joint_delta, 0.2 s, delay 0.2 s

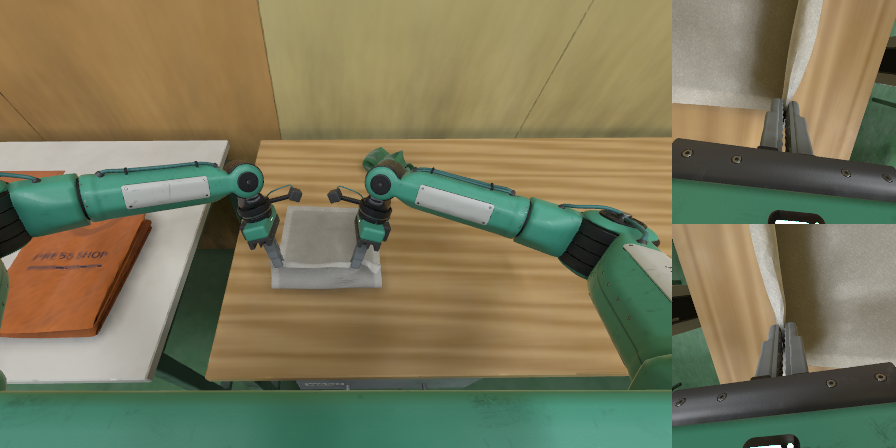R joints 61 29 -80 96 92 -84 -24, 484 -47 876, -38 26 -89, 92 0 -40, 4. L joints 74 40 -97 99 104 -74 -33, 488 136 876, -39 -25 -89, -91 -1 40, 4. Torso joints 692. Base. Head 0 52. Camera 131 0 1476, 61 0 -79, 0 -100 0

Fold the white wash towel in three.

R506438501318606423410496 L485424502317614400411499 B500500500 E500500
